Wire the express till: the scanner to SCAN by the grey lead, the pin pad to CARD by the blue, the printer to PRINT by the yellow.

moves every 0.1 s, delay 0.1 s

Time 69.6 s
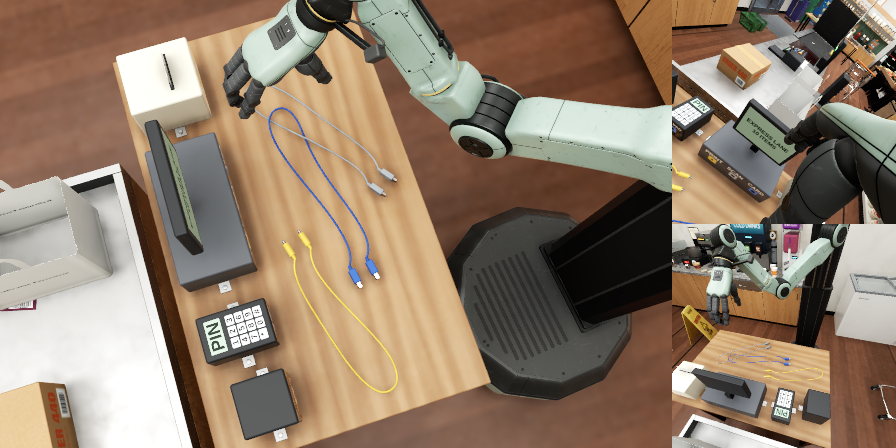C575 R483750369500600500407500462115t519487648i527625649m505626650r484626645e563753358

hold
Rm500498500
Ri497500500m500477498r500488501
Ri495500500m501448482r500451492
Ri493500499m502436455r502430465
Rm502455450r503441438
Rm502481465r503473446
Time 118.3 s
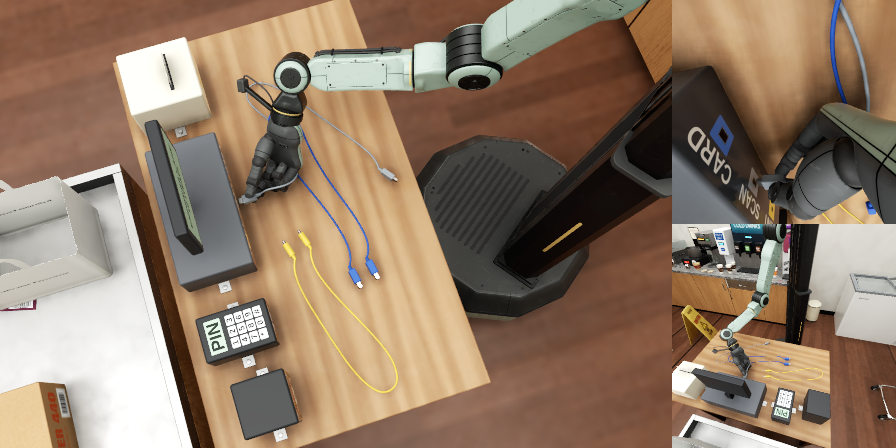C575 R461844358454511412528596498000t520542648i522569650m508554578r486551570e566786403

R497500500
R497499500
R498499499t501506499i501494498r500499500
R498499497t501507499i501493498
Rt501508498i501492498m500500499r500500499
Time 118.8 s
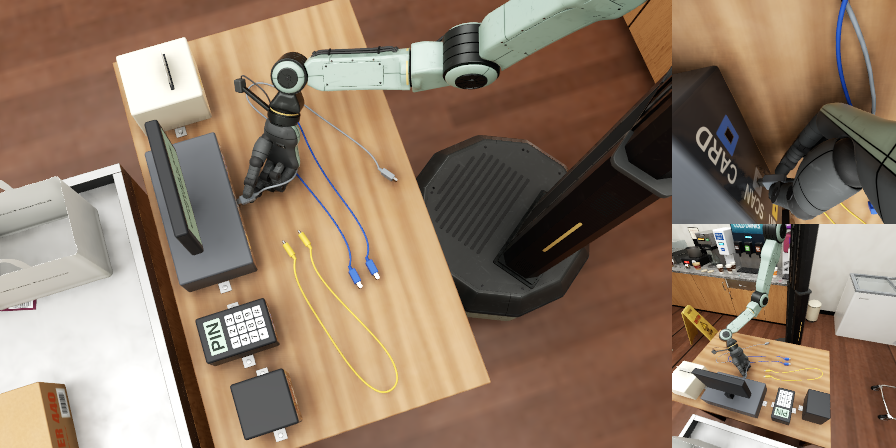C575 R460844358454511412528596498000t519542648i522569650m508554578r486551570e564785403

R497500499t502509497i502490497r500501498
Rt502510497i502488496m500500498
Rt502511497i502487496
hold
hold
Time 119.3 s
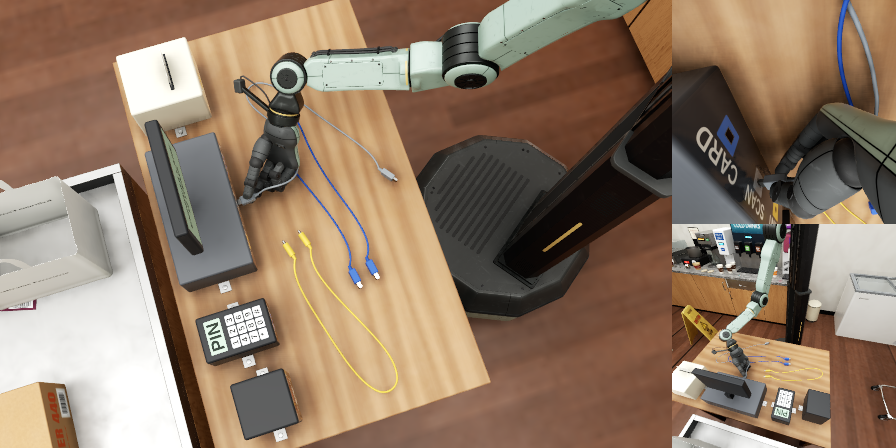C575 R459845358454511412528596498000t518544648i521569650m508554576r486552568e564785403

R499499499
R501499500
R502500501
R502500502t502510497i502489496
R501500502t501506499i501492498
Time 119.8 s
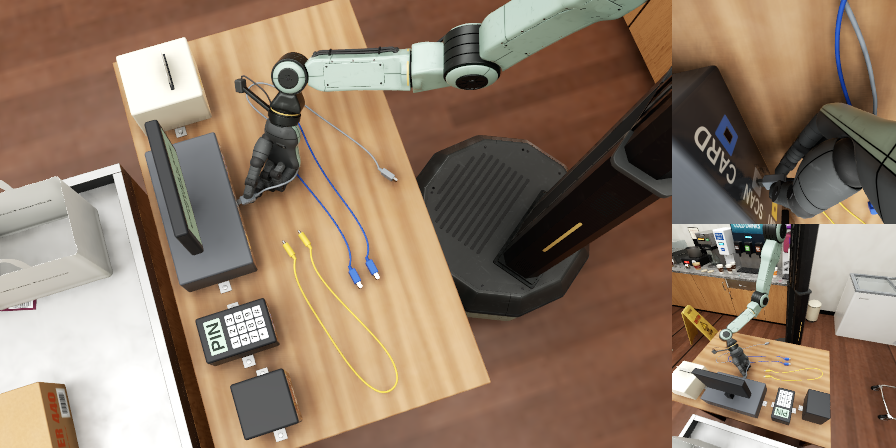C575 R460844358454511412528596498000t519543648i522569650m508554576r486552568e565785403

R499500501t501505499i501494498m500500501
R498500500r500500501
R497499499t501507498i501493498m500500502r500499502
hold
R498499499
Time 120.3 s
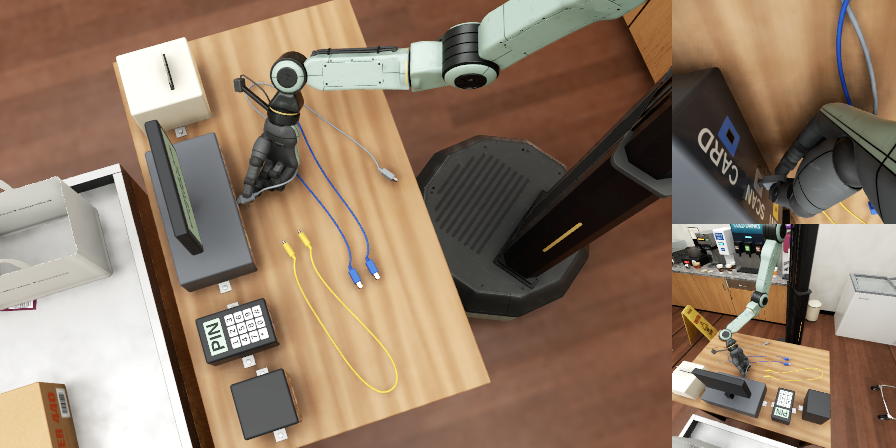C575 R459844358454511412528596498000t518543649i521569650m508553577r486551569e564785403

R497500498t502507498i501491498
R497500498i501492498
Rt502508498i501491497r500501499
R497499498t503509498i502489497m500500499
Rt503510497i502488496m500500498r500501498
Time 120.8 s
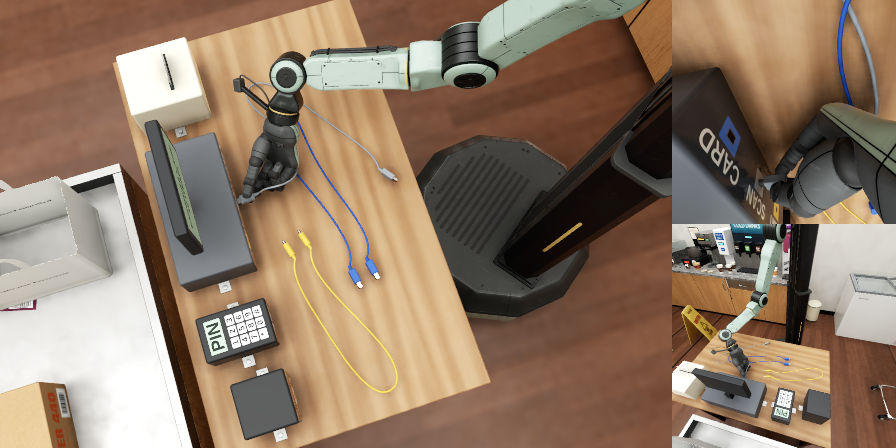C575 R459844358454511412528596498000t518543648i521569651m508554578r486551569e564784403

Rt503511497i502487496
Rt503514496i503483494
R498500499500500500500t503517495i503481493
R498500500499500499500t504517494
R497500500499500498500
R497499500499500498500
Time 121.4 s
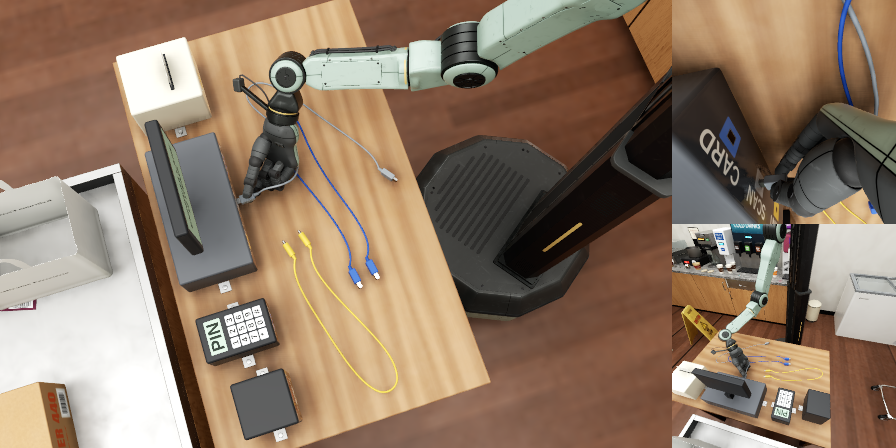C575 R459844358454511412529596497000t517544648i521569651m509554576r486552568e563784403

R497499500499501498500
R497499499499501498500
R497499498499500498500
R497499497499500498500
R497499497
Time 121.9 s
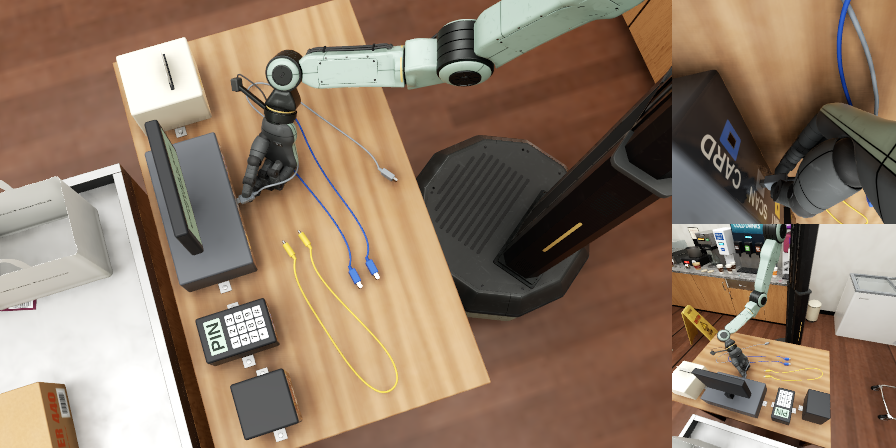C575 R459844358454511412532594495000t517544648i521569651m509554576r486552568e561783404

R497500496
R496500496
hold
hold
R495499496t506523491i505473488
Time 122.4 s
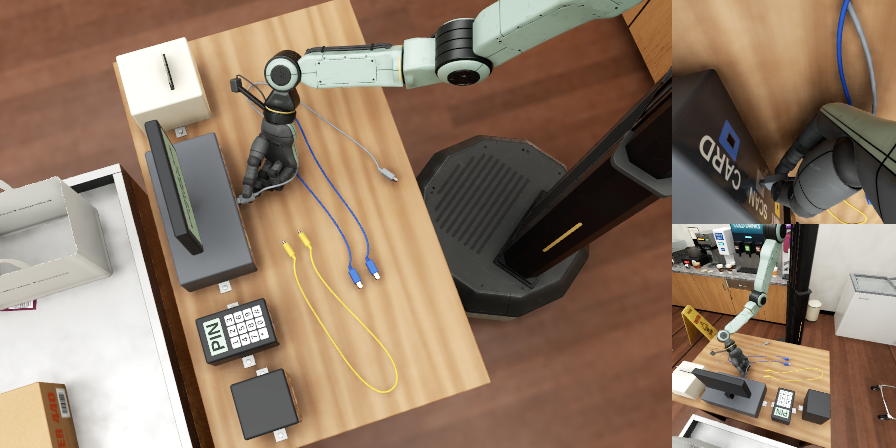C575 R459844358454511412533594495000t517545648i521569651m509554576r486552568e560782403

R495499495500501499500t506525490i505472487
R495498494499501498500t507525490i506471487
R494498494499500498500
R494498495499500499500
R493498495499500499500
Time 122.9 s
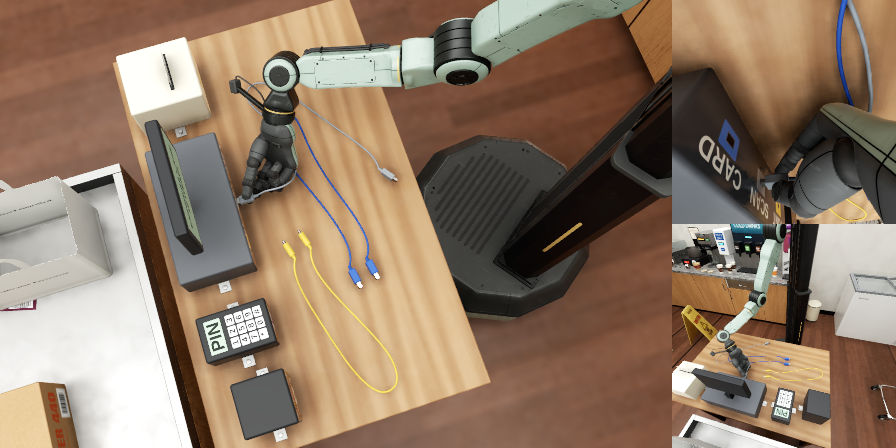C575 R459844357454512412536593494000t516545648i521569650m509553576r486552568e559782403

R493498496499500499500
R492498497499501499500
R491498497
R491498497499500500500
hold
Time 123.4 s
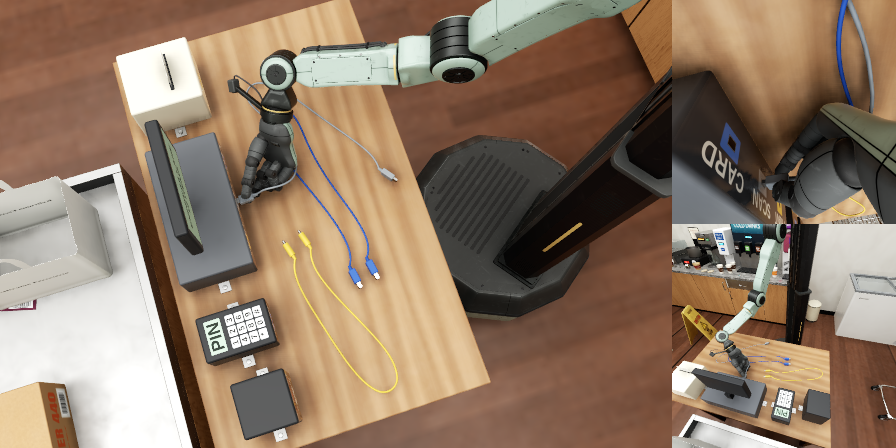C575 R458844358454512412538592492000t516545647i521569650m509553576r486552568e557781404

R493498495
Rt510525491m500501500
Rt507525490
hold
hold
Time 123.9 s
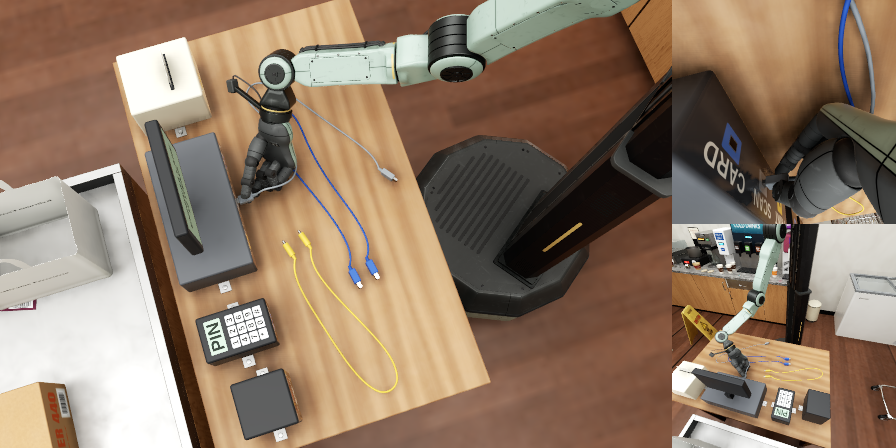C575 R458844358454512412539592492000t516545647i521569650m509554576r486552568e557780404

R492498495t509535484i508463481
R491498494500501500500t509537483i508461479
R490498493499501499500t509537482i508460478
R489497492
R488496493499500500500
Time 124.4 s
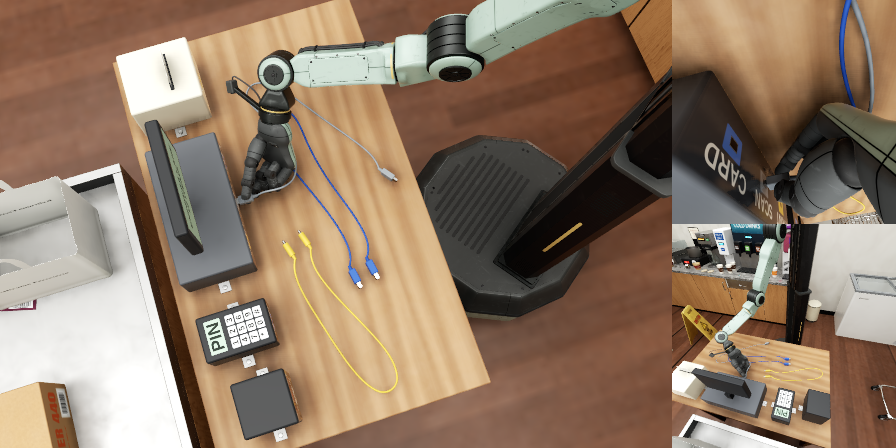C575 R458845357454512412540591491000t514547647i522569650m509554576r486552568e555779404

R487495493499500500500
R487495494499501500500
R487495495499501500500
R487496495
R487496494
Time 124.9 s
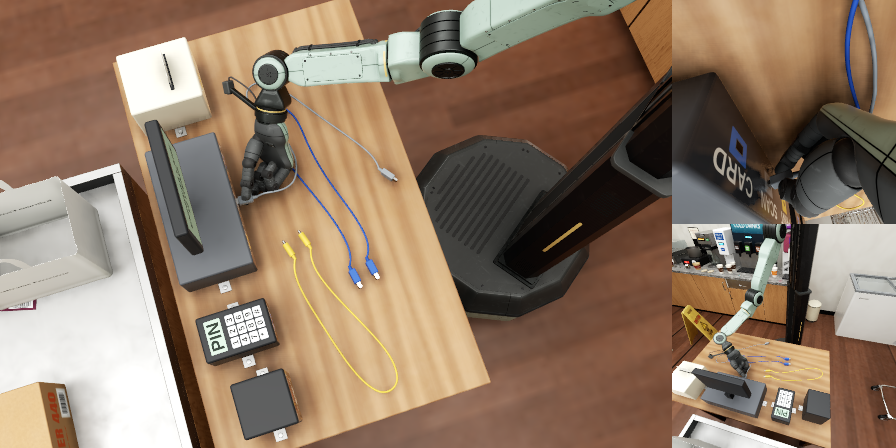C575 R456845357454512412543590490000t510552645i522571651m509554576r486552568e552777404

R488496493
R489495492
R490495492
hold
hold
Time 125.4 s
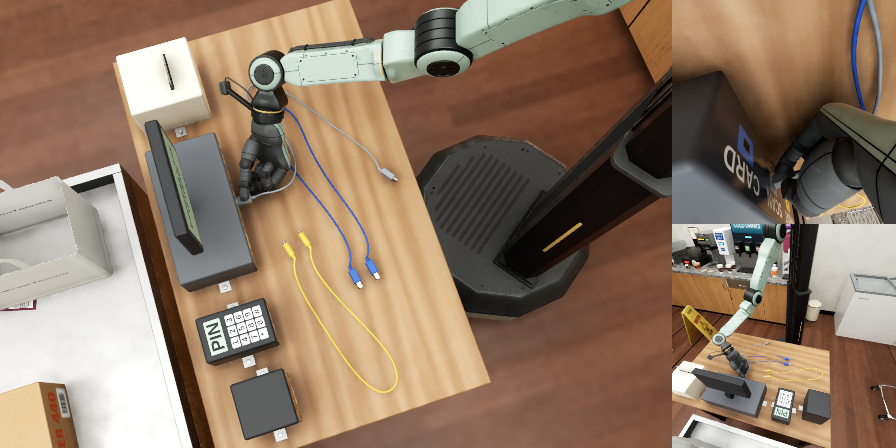C575 R455845357454512412543590490000t508553644i523571651m509554576r486552568e550775404

R496497495503500508500t515529487
R500498496506499515500t514518493i505468485m500499503r500499502
R504498497506499514500t511498501i500490495m499498509r500499506
R506499498503499508500t509484504i498506499r500497511
R507500499t509484503i498509499m500500505
